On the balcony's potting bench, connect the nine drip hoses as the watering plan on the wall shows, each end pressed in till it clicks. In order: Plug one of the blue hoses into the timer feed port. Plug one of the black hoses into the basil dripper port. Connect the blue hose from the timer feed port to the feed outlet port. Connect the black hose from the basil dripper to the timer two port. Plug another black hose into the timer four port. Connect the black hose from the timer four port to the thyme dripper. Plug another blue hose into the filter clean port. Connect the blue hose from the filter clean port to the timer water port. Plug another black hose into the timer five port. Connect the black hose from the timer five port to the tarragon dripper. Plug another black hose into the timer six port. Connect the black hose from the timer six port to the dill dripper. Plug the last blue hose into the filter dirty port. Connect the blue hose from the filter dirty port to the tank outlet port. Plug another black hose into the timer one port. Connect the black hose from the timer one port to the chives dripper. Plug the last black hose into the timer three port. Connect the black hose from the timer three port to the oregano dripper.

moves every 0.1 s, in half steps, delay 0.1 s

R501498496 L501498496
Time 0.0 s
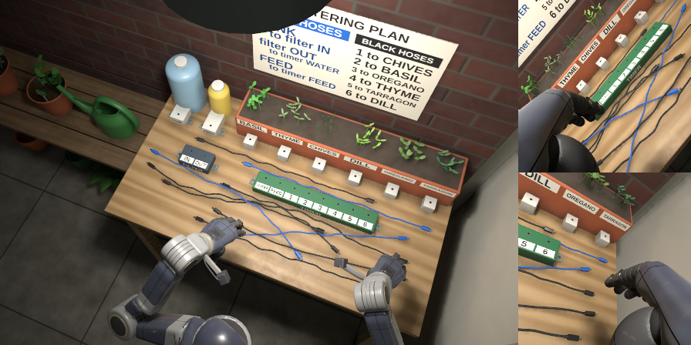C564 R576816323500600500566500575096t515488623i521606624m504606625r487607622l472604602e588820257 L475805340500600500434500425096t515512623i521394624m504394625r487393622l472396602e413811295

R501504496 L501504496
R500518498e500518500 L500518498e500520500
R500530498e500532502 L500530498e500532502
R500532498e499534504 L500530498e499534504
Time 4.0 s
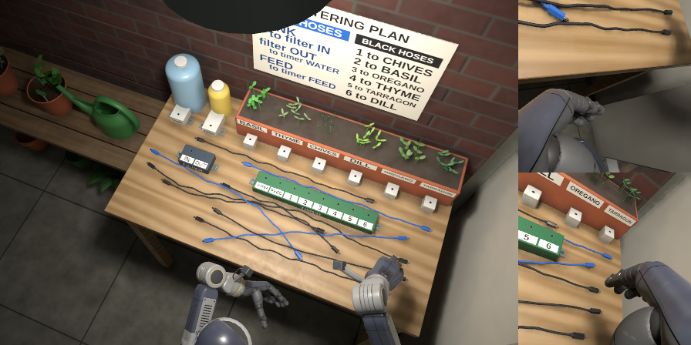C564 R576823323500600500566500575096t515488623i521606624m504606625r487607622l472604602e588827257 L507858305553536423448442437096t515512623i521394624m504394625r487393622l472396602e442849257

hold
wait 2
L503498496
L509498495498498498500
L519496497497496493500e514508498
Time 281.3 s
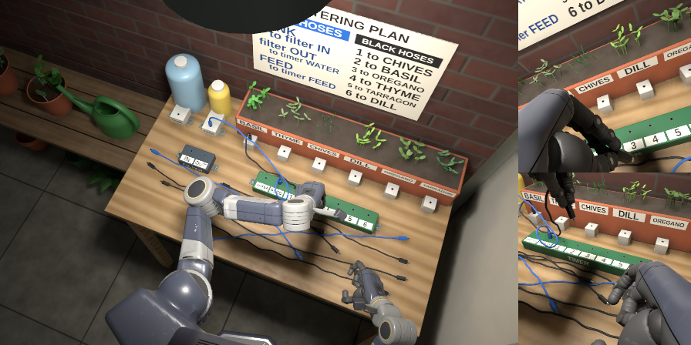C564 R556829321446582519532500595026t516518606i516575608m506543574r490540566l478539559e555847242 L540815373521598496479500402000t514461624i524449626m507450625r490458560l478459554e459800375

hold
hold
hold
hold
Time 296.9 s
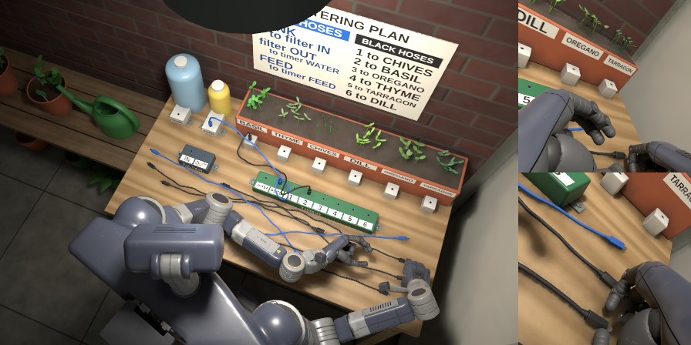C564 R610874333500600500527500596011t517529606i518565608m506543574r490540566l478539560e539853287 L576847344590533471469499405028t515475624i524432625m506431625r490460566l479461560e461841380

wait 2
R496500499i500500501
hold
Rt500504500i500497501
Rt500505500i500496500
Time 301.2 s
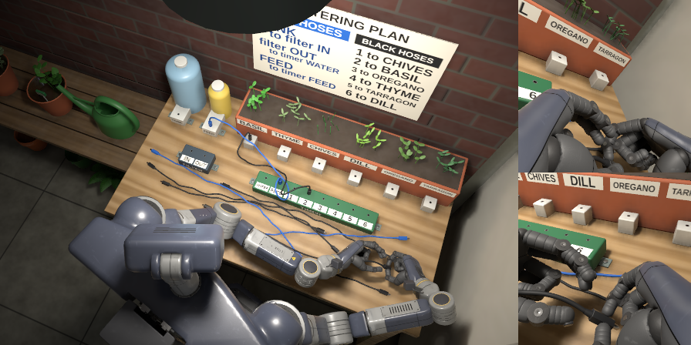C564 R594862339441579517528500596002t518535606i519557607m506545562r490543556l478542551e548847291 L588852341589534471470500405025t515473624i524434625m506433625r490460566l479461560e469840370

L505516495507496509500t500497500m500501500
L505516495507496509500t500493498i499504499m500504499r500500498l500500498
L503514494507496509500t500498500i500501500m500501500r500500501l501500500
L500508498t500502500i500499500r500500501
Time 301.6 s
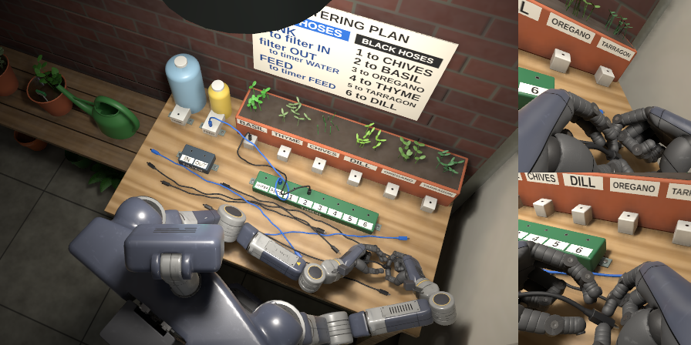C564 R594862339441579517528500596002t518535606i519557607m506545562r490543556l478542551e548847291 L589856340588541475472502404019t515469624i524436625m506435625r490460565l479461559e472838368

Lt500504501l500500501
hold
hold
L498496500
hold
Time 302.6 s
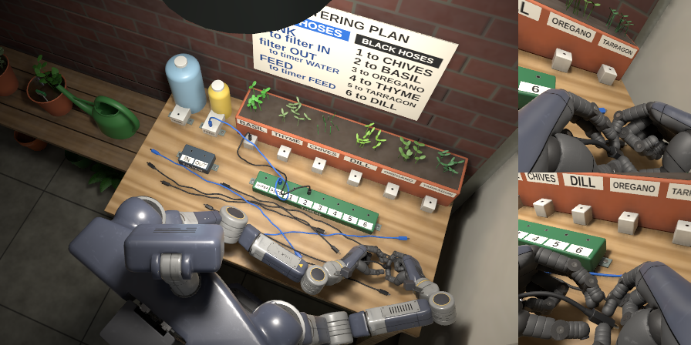C564 R594862339441579517528500596002t518535606i519557607m506545562r490543556l478542551e548847291 L590857340587543477473503404019t515470624i524436625m506436625r490460566l478461560e473838367

Lt500496500i500504500m500505500
Lt500496500i500504500m500505500
Lt500496500i500505500m500505500
Lt500501500i500505500m500505500
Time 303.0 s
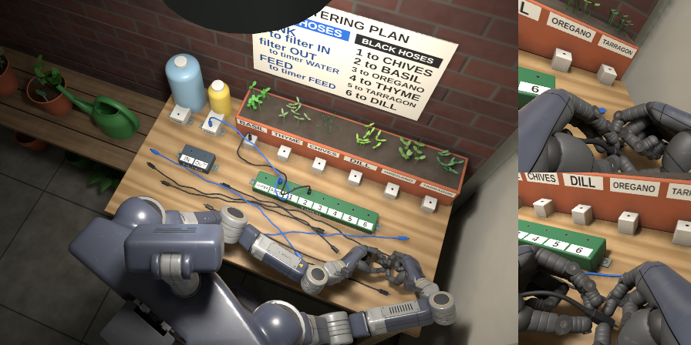C564 R594862339441579517528500596002t518535606i519557607m506545562r490543556l478542551e548847291 L590857340587543477473503404007t515465625i524442625m506443625r490460566l478461560e473838367

Li500505500m500500499
Li500505500m500499500
Lt500494498i500500499m500502499
Lt500492498i499500499m500504499r500499498l501500498
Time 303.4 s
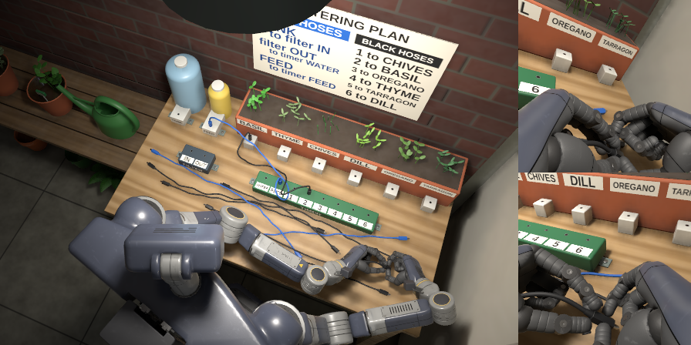C564 R594862339441579517528500596002t518535606i519557607m506545562r490543556l478542551e548847291 L590857340587543477473503404007t515467625i524446626m506444625r490460566l478461560e473838367

Lr500500497
Lt500495499i499501499r500500497l501500497
Lt500497499i500502499r500500497
Ll500500498
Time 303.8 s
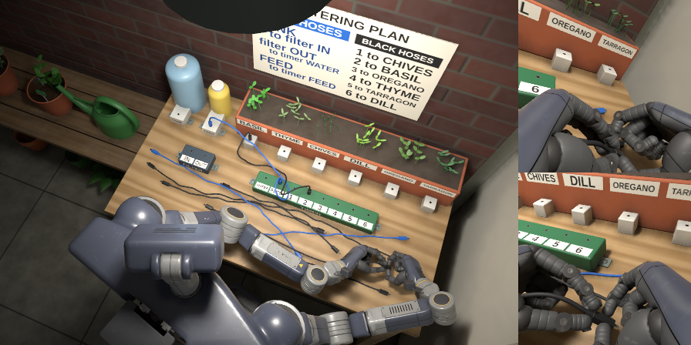C564 R594862339441579517528500596002t517535606i519557607m506545562r490543556l478542551e548847291 L590857340587543477473503404003t515463624i523446625m506445625r490460563l479461557e473838367

Lt500496499r500499498l500499498
hold
Rt500503499i500496499
Rt501500500i500499500
Rt500498500i500501500
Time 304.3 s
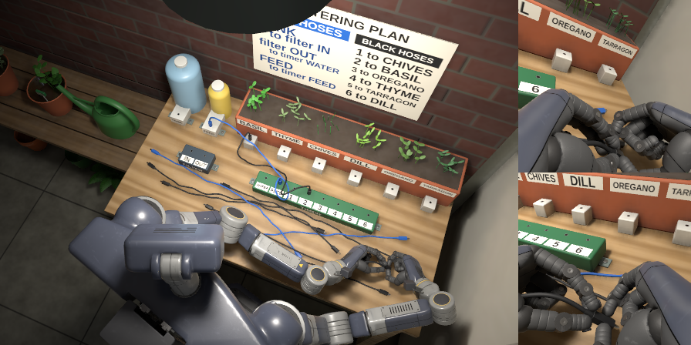C564 R594862339441579517528500596002t517534606i518558608m506545562r490543556l478542551e548847291 L590857340587543477473503404003t515463624i524446624m506445625r490459561l479460555e473838367

Rt500497500i500503499
Rt500496500i500504499
Rt500492501i499509500m500499503r500499502l500499501
Rt499486501i498515500m500498507r500497503l501497503
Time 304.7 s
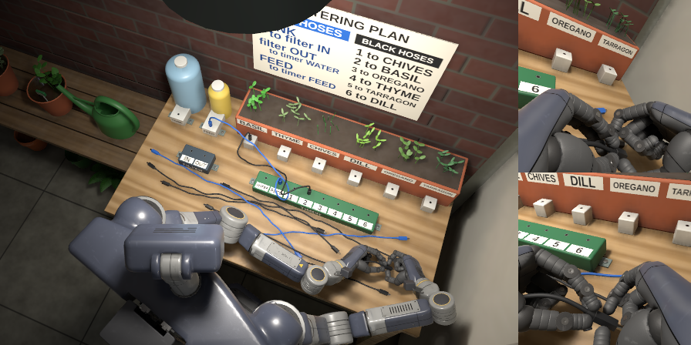C564 R594862339441579517528500596008t517531606i518561607m506545563r490543556l478542551e548847291 L590857340587543477473503404001t515463624i524446624m506446625r490459561l479460555e473838367

Rt499489501m500498507r500498506l500499504
Rt499494500i499507500m500499507r500499504l500499503
Rm500500505l501499506
Rr500500502
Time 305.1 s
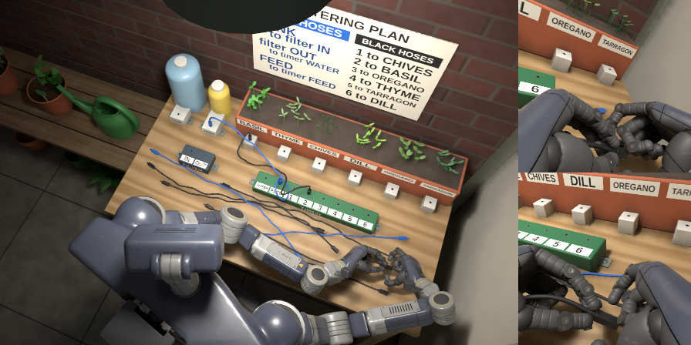C564 R594862339441579517528500596026t516519607i516575607m506543572r490541562l478539556e548847291 L590857340587543477473503404000t515462624i524446625m506448624r490459561l479460555e473838367

Rm500501502r500500502
R502494498m500500502r500500502 Li499501500
R511488496m500500502r500500502 L498496500
R519480493m500500501r500500502 L498492500
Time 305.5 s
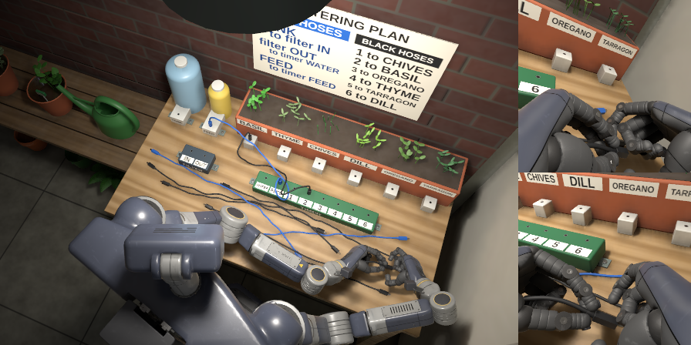C564 R595862339441579517528500596026t516519607i516575607m506543574r490540564l479539559e548846291 L590857340587543477473503404000t515462624i524446625m506448624r490459561l479460555e473838367

R524472491r500500502 L496488501500500502500
R519464493504500501500 L492474511501500506500
R509458495506500501500m500500499 L486450522504502511500
R494454499508500501500 L480428535505502517500e505478535
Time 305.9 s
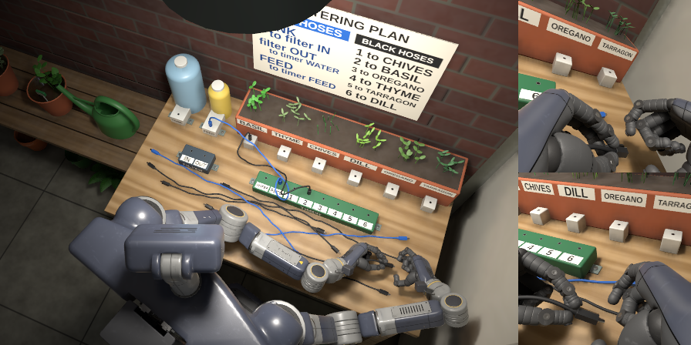C564 R600855338441579519528498596026t516519607i516575607m506544575r490540566l479539559e554842291 L589853341585547477473503404000t515461624i523446625m506448624r490459561l479460555e473837368

R479456505512502504500e498504490 L474416549507502523500e512468542
R469464507516502504500e489512480 L471422558510504530500e512464542
R467474507517500505500e481518481 L468438562511504534500e512462540
R467484507517500505500e478518483 L466456564511504536500e510462538
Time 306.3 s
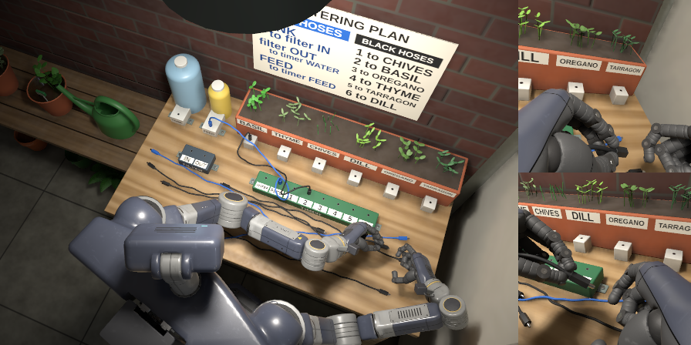C564 R596847339439575526529490595026t516519607i516575607m506544574r490540566l479539559e553843289 L583837353574563478470502405000t515461624i523446625m506448624r490459561l479460555e474832377

R467492507517502505500e472522482 L466476566511504536500e505466535
R464496509517502505500e470522487 L467488568511504534500e503468533
R464498509519502505500 L467494568511504536500
R464502509519502505500 L467496568511504536500
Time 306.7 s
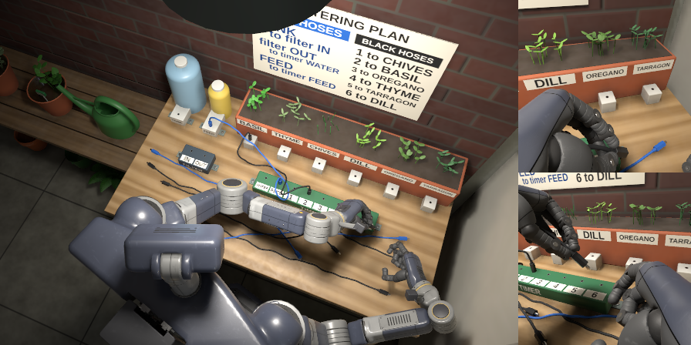C564 R588845341437569537530478593026t516519607i516575607m506544574r490540566l479539559e547848286 L575833368554583482467501406000t515461624i523446625m506448624r490459561l479460555e475824385

R464504509517500505500 L468498566511504534500
R464504509517500505500 L468506566511504534500
R467504507517502505500 L468516566511504536500
R469504507516502504500 L470534562509504534500
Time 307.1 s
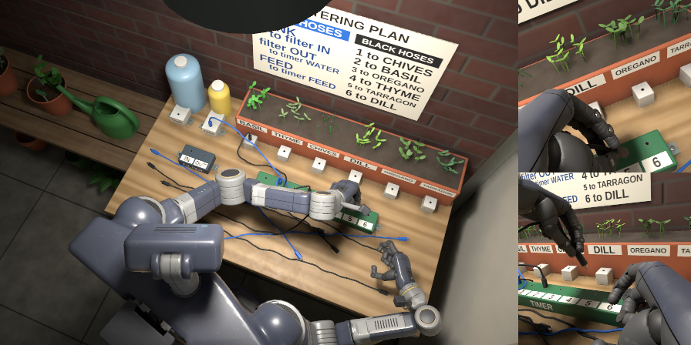C564 R580846344435559548533465588026t516519607i516575607m506544574r490540566l479539559e536854286 L566835385525596489463498407000t515461624i523446625m506448624r490459561l479460555e475817391

R471504508514500504500 L473558555508504529500e492496513
R475502504512500502500 L480568539507502521500e489506508
R481502503510500502500 L489560521504500511500
R488502502 L493540505
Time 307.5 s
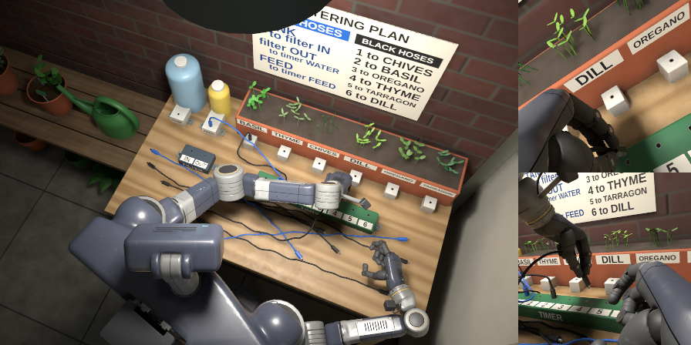C564 R575847345434553553534458584026t516519607i516575607m506544574r490540566l479539559e530856286 L562849394508599492462496407000t515461624i523446625m506448624r490459561l479460555e473818392

R494500501502500500500 L496518499
hold
hold
hold
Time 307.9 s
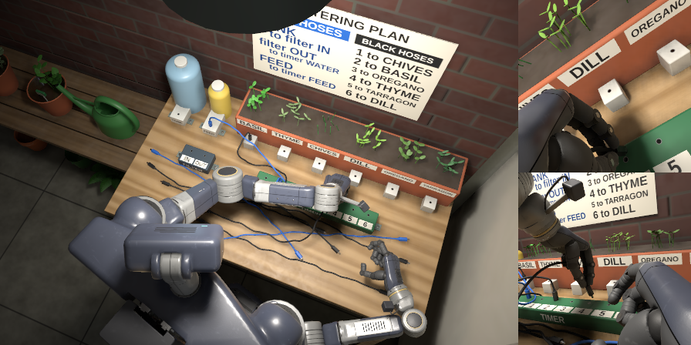C564 R575847345434553553534457584026t516519607i516575607m506544574r490540566l479539559e530856286 L561851394508599493462496407000t515461624i523446625m506448624r490459561l479460555e473819392

hold
L492500499499500504500
L488504496499500508500
L490508497499500508500
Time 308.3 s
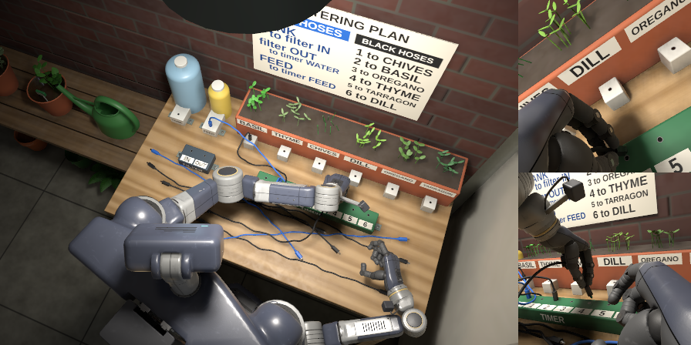C564 R575847345434553553534458584026t516519607i516575607m506544574r490540566l479539559e530856286 L561852394506600492463495407000t515461624i523446625m506448624r490459561l479460555e473819392

R496498499 L492510497499502506500
L494510499
L498510500
L504508503
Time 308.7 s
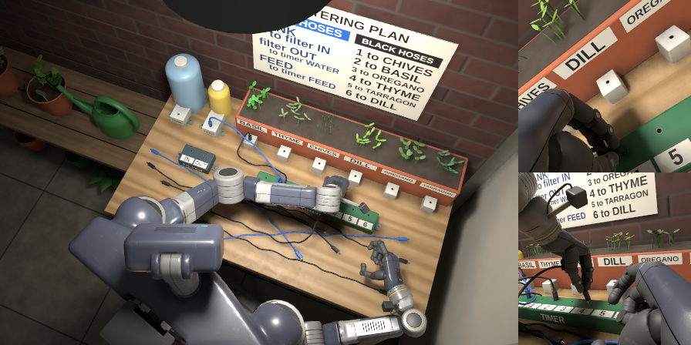C564 R575847345434553553534458584026t516519607i516575607m506544574r490540566l479539559e530856286 L560854393503600492462493408000t515461624i523446625m506448624r490459561l479460555e473819391

L508506501
L506506501
hold
hold
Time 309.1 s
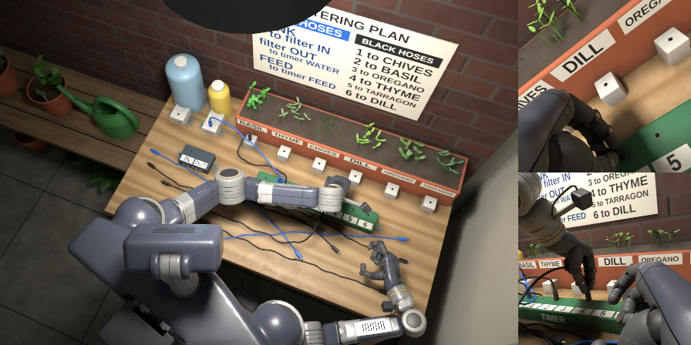C564 R575847345434553553534458584026t516519607i516575607m506544574r490540566l479539559e530856286 L561855394503600492462493408000t515462624i523447625m506450623r490459561l479460555e474818391

hold
hold
hold
hold
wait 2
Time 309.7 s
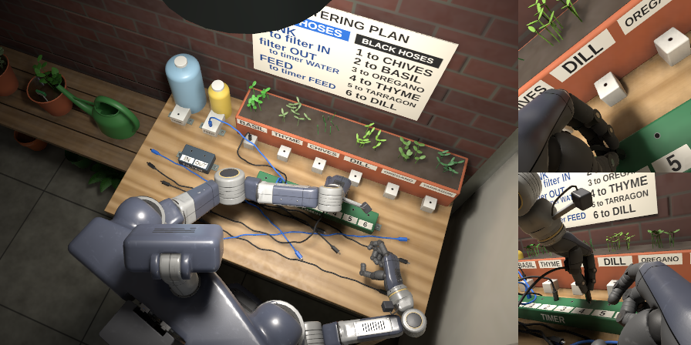C564 R575847345434553553534458584026t516519607i516575607m506544574r490540566l479539559e530856286 L561855394503600492462493408000t515462624i523447625m506450623r490459561l479460555e474818391

hold
hold
hold
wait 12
L496510499t501496499m500499501r500499499
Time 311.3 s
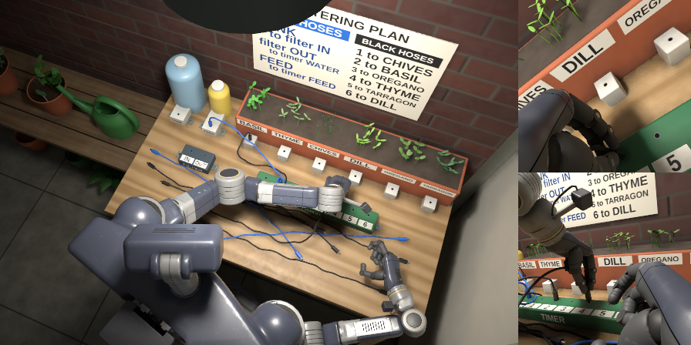C564 R575847345434553553534458584026t516519607i516575607m506544574r490540566l479539559e530856286 L561855394503600492462493408000t515462624i523447625m506450623r490459561l479460555e474818391

L496516499i500502499r500499498l500500499
L496522499t501495499l500500498
L496526499r500499498l500499498
L494532497
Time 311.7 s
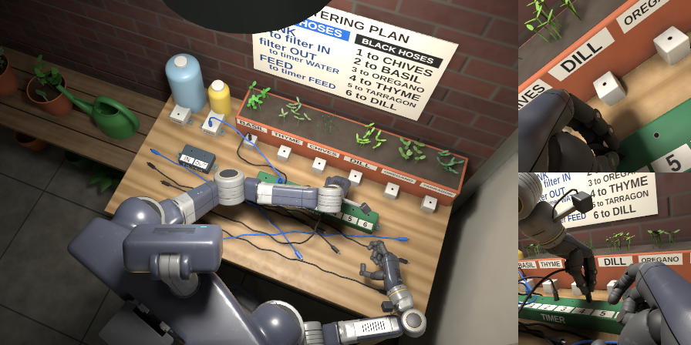C564 R574847345434553553534457584026t516519607i516575607m506544574r490540566l479539559e530856286 L561856394503600492462494408000t515462624i523447624m506452621r490458559l478460553e474819390

L494536497500500502500
L494534499
hold
L494526501
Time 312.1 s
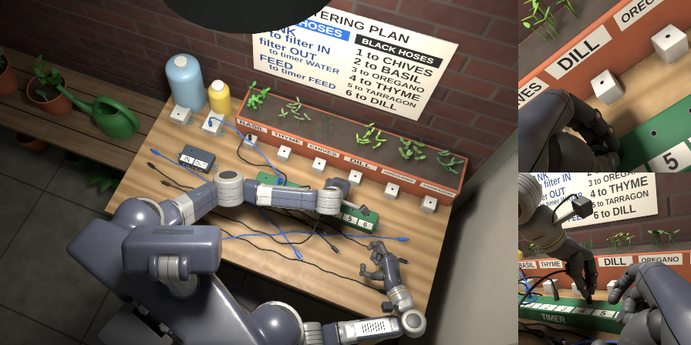C564 R574847345434553553534457584026t516519607i516575607m506544574r490540566l479539559e530856286 L561857393504600493461495408000t515462624i523448624m506454620r490457558l478459553e473820390

hold
hold
hold
L496514499
L496504499
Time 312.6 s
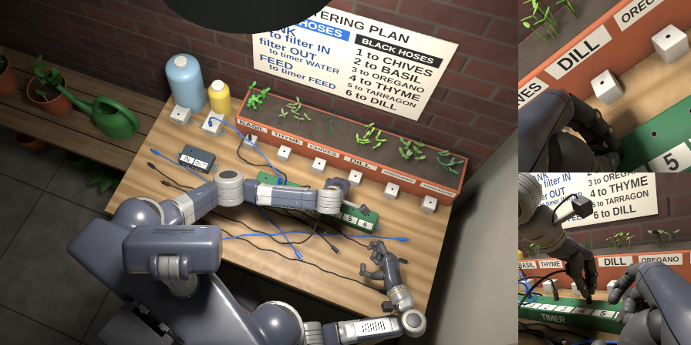C564 R574847345434553553534457584026t516519607i516575607m506544574r490540566l479539559e530856286 L561857394504600492462495408000t515462624i523448624m506453620r490457558l478459553e473820390

L498496500
L498490500m500497503r499500499
hold
Lt500496498
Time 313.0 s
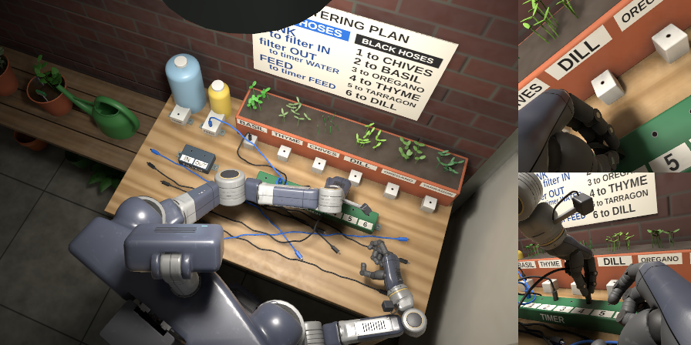C564 R575847345434553553534458584026t516519607i516575607m506544574r490540566l479539559e530856286 L562856394502600492462493408000t516460624i524447624m506451623r490457558l478459553e474819390

Li499502500
L498496500t500496499
hold
Rt500504500i500496500
Rt501505500i501495500 Lt500501500i500499500m501496501r500501502l501501501
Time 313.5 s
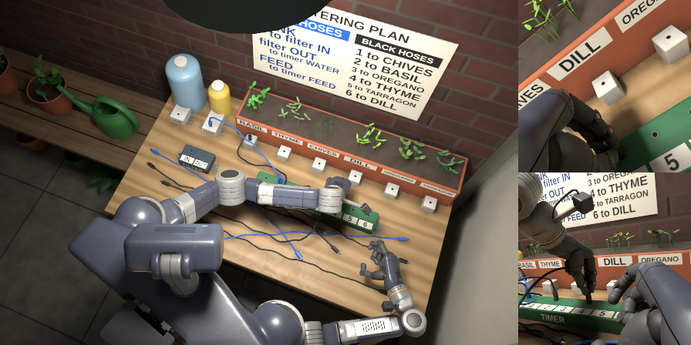C564 R575847345434553553534458584026t516519607i516575607m506544574r490540566l479539559e530856286 L562856393502600492462494408000t516459623i523446625m506450624r489458557l478459552e474819390

L498500500t499508500i501492500m501489501r501502504l500500503
Rt500501500i500500501 Lt499513501i501488500m501484501r500502507l500501504
Rt500499499i500498499m500500499r500500499l500500499 Lt500512501i500488500m500484502r500501506
Rt500501500i500499500m500500501r499500500l500501500 Li500493500m500490501r500500504
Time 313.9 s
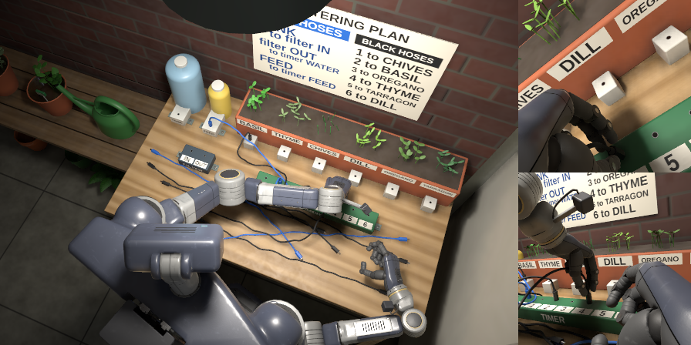C564 R575847345434553553534458584020t517523606i517571608m506544574r490540566l479539559e530856286 L562856394503600492462494408020t515470624i524436625m507436625r490460564l478460556e474819390

R498494500t500501499i500497499m500500499r500500499 L496494499t500503500m500497500r500500502l500500502
R496470499t500501500i500501500m500500501r500500501l500500501 L494470497
R496444499 L493442493m500501500e509472509
R496438499 L487424478
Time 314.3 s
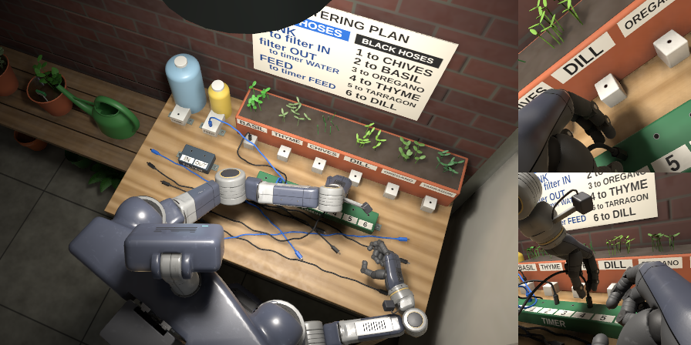C564 R575842345434553553534457584018t517524606i517569607m506543574r490540566l479539560e531856286 L561852393503600492462494408025t515473624i524433625m506432625r490460566l478460558e475818390

R498446500 L479418464499498496500l501501501
R496468499 L474428447498494486500
L467442438496488475500
R496498499 L463458438495486469500
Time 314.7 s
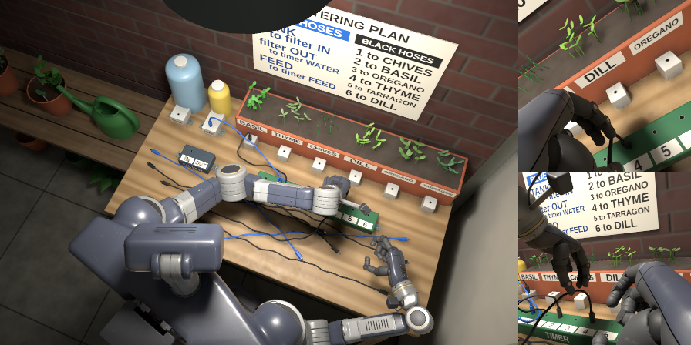C564 R575833345434553553534458584018t517524606i517571607m506543575r490540566l479539560e534855287 L557834382514599491466496406025t515473624i524433625m506433625r490460566l479461559e475815391

L466468442495484467500e486526496
L473476451496486473500
L479484462497492481500
L487492480498496490500
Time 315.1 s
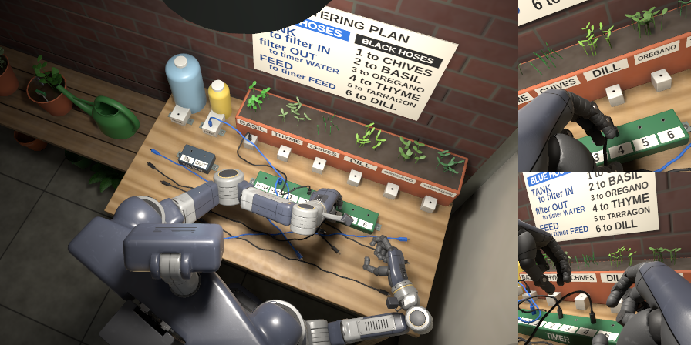C564 R575833345434553553534458584018t517524606i517571607m506543575r490540566l479539560e534854287 L552828371535593491474500403025t515473624i524433625m506433625r490460566l479461559e473820390

hold
hold
L498500500
hold
